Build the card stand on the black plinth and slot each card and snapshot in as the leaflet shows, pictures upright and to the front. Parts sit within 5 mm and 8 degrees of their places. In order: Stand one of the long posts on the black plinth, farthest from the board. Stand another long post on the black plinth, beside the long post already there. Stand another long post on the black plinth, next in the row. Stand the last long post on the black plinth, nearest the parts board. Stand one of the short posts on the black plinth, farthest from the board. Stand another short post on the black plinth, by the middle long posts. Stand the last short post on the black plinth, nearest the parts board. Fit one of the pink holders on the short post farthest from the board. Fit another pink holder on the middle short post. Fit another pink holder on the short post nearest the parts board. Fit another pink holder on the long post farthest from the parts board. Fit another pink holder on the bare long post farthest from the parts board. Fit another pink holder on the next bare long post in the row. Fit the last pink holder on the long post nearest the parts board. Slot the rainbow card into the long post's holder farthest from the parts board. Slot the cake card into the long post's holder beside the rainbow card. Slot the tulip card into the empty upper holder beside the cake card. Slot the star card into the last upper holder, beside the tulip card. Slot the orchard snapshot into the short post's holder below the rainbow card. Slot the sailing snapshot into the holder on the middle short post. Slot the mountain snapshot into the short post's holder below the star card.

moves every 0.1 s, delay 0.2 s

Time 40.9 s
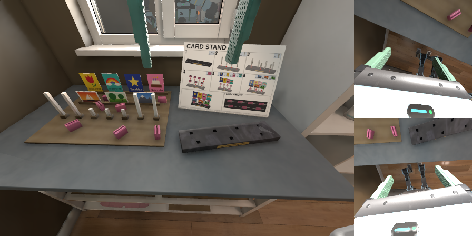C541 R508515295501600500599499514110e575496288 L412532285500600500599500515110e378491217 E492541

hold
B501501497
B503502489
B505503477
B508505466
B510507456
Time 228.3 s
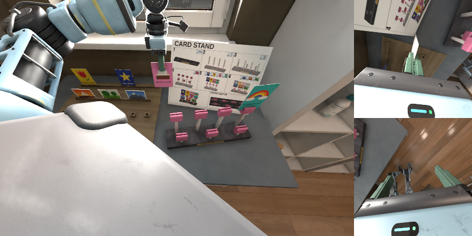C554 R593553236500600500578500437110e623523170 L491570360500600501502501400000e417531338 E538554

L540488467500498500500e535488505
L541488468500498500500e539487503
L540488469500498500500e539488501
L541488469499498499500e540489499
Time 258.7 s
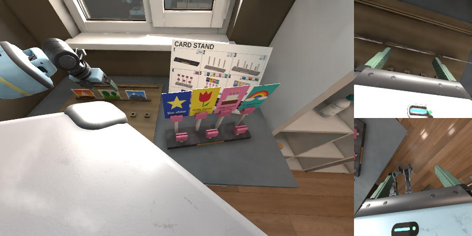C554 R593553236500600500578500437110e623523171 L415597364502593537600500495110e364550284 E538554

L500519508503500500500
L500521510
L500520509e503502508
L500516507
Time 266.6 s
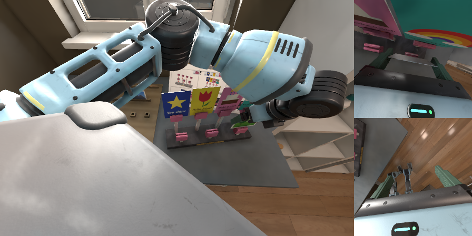C554 R593553236500600500578500437110e623523171 L568594312495593537599500514100e500526319 E538554

L500508500
L500508500
L500507500
L500504500
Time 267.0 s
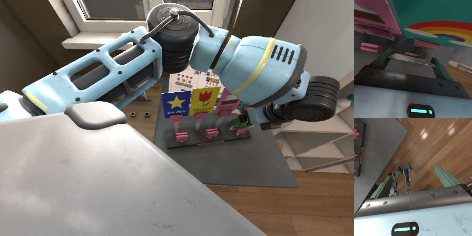C554 R593553236500600500578500437110e623523171 L568597312495593537599500514100e500528319 E538554

hold
hold
L500502500500500500510
L500502500500500500507
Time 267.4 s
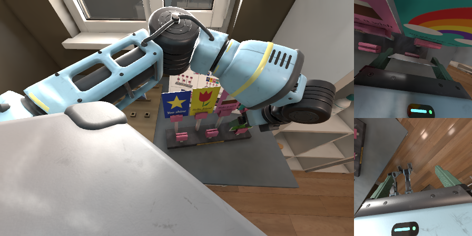C554 R593553236500600500578500437110e623524171 L568598312495593537599500514100e500529319 E538554

hold
hold
hold
hold
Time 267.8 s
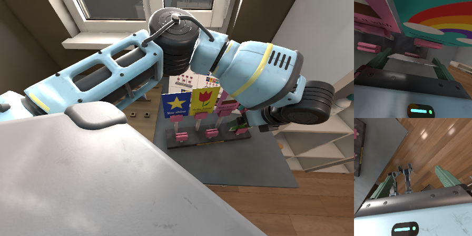C554 R593553236500600500578500437110e623523171 L568599312495593537599500514107e500529319 E538554

L500492497e502492498
L501483494
L502471489
L502464484
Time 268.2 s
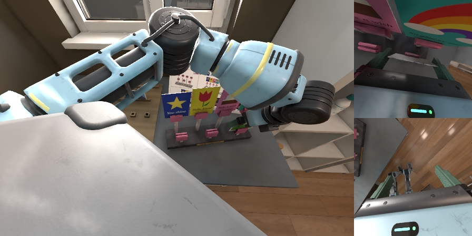C554 R593553236500600500578500437110e623524171 L568598311495593537599500514107e500528319 E538554

L503456481
L503453480e503474487
L502455482e503474486
L501460485
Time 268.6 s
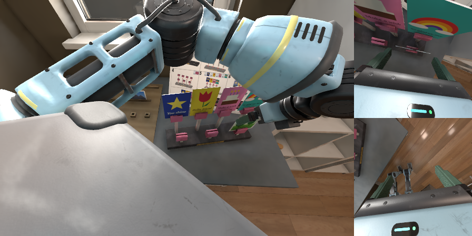C554 R593554236500600500578500437110e623524171 L569583305495593537599499514107e501521316 E538554

L499468490
L493475497
L481478507
L469478514500501500500
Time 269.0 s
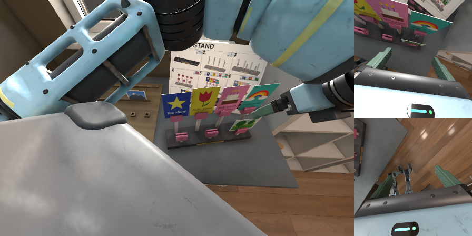C554 R593553236500600500578500437110e623524171 L569565299495593537599499514107e502511311 E538554

L460481520e463486524
L455485521499502501500e457487525
L452489521
L452492521500501500500
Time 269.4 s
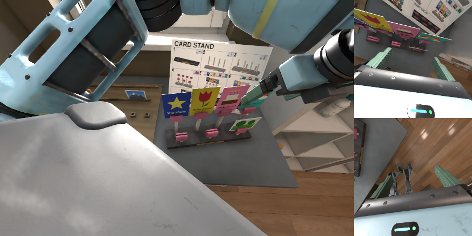C554 R593553236500600501578500437110e623524171 L557556304496592538599499513107e490505318 E538554

L451495520500501500500
L449497520500501501500
L449499519500501501500e448503515
L449501519500501501500e446505512
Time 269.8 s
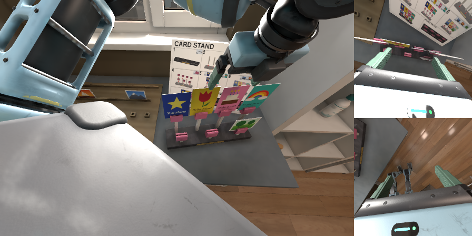C554 R593553236500600501578500437110e623524171 L537552314497593537599499511107e470503329 E538554

L449503518499501501500e446508509
L450504518499501500500
L450505517500501500500
L450507517500502501500
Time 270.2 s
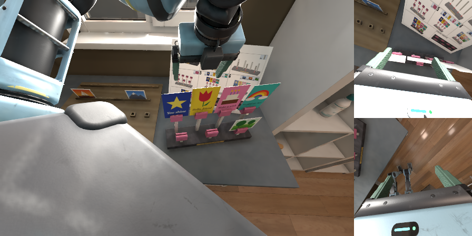C554 R593553236500600501578500437110e623523171 L514551322497593537600500509107e446506335 E538554

L449508517
L449509516500501501500
L450510516500501500500
L450510516500501500500e445525479
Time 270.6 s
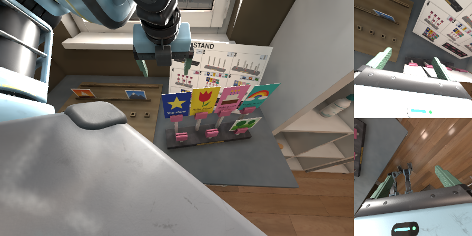C554 R593553236500600501578500437110e623524171 L492554330498593537600500506107e421514335 E538554

L450511515500501500500
L451512514500501500500
L451513515500501501500
L450514515500501501500
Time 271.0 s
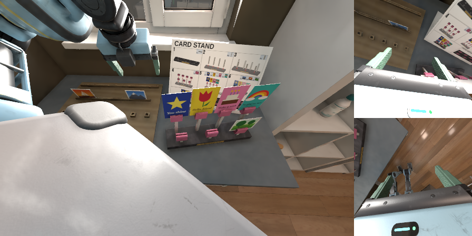C554 R593553236500600501578500437110e623524171 L470558337499593538600499504107e396527327 E538554

L450515514500501500500
L451515514500501500503
L451516514500501501500
L451517514500502500500
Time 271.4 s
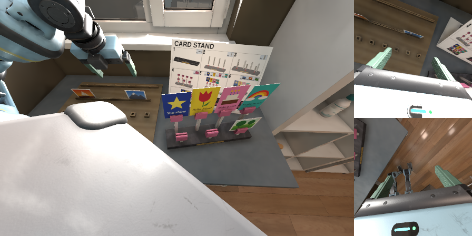C554 R593553236500600501578500437110e623524171 L449564344500593538600499503107e377541310 E538554

L452518514
L452518514500501500500
L452519514500501501500
L453520514
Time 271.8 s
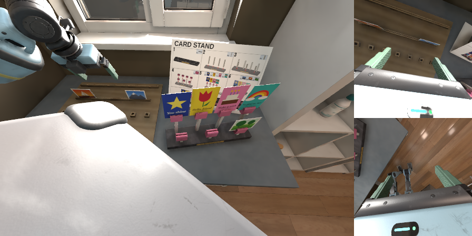C554 R593553236500600501578500437110e623524171 L425573351501593537600499500110e366552287 E538554

L454521514501501500500e495510473
L454521513501502500500e497513476
L454523513e499509483
L455524514500501500500e499505487
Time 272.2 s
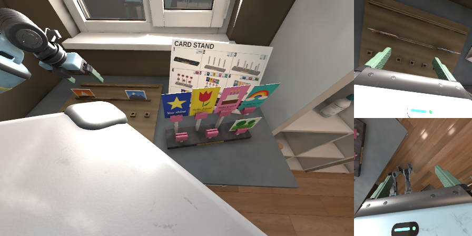C554 R593553236500600500578500437110e623523171 L406580357501593537600500499110e363555277 E538554

L459524514500501500500e500504493
L465523513500501500500e500504495
L477518510
L487513506
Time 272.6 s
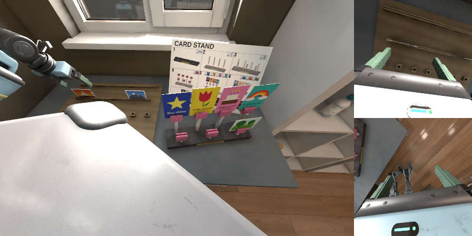C554 R593553236500600501578500437110e623524171 L387591363502593537600500496110e363558271 E538554

L495506503
L499502501
hold
hold
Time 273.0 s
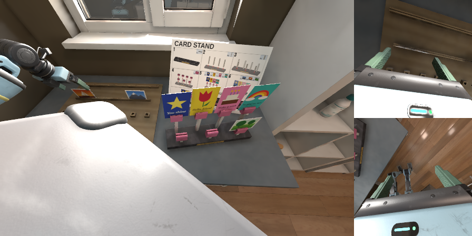C554 R593553236500600500578500437110e623524171 L379597366502593537600500496110e363559271 E538554

L500500501
hold
L500501500
hold
hold
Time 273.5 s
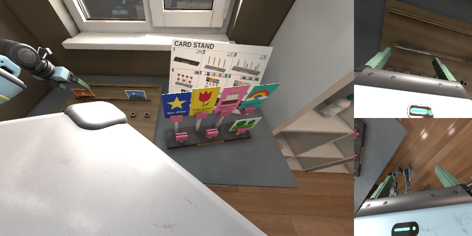C554 R593553236500600500578500437110e623524171 L380597366502593537600500496110e363559271 E538554

hold
L500507503502501500500
L500514505504501501500
L500519507503500501500e502508500
L500520509
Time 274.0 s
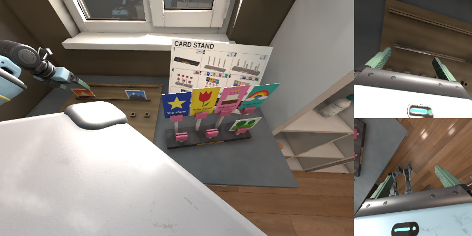C554 R593553236500600500578500437110e623523171 L380598367502592538600500495110e363559271 E538554

L500519509
L501516507
L500511505
L500507503
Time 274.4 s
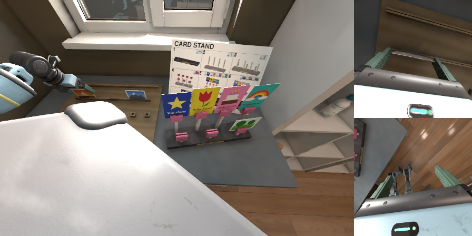C554 R593553236500600500578500437110e623524171 L380606370501591541600501495110e363561272 E538554

hold
hold
L500500500500500500496
L500500500
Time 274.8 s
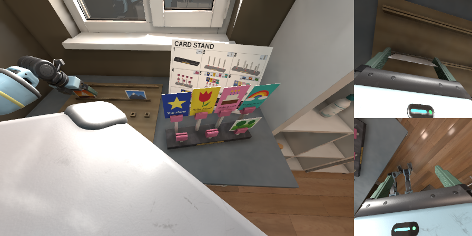C554 R593553236500600500578500437110e623524171 L380610372501591541600501495110e364561273 E538554

hold
L500500500500500500496
hold
L500500500500500500496
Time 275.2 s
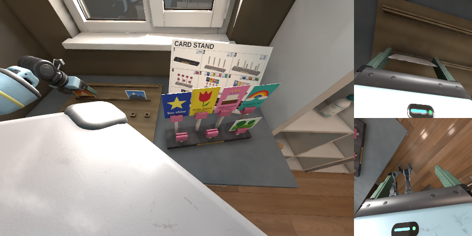C554 R593553236500600500578500437110e623524171 L380610372501591541600501495106e364561274 E538554

hold
L500500500500500500496
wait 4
L500492500
L500482500
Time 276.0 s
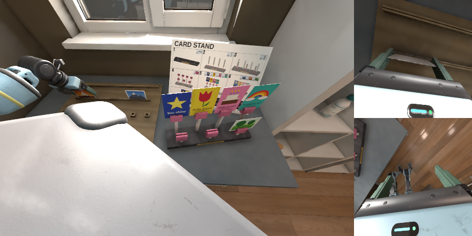C554 R593553236500600500578500437110e623524171 L380610372501591541600501495100e364561274 E538554

L500471500e500498503
L500461500e500497504
L500453500e499491506
L500450500e499489508
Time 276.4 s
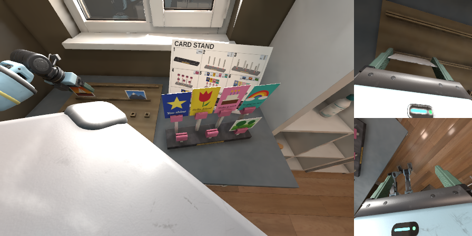C554 R593553236500600500578500437110e623523171 L380600372501591541600501495100e363560274 E538554

L500451500e500491510
L500456500e501491512
L503465499e501492510
L507472498e501493509
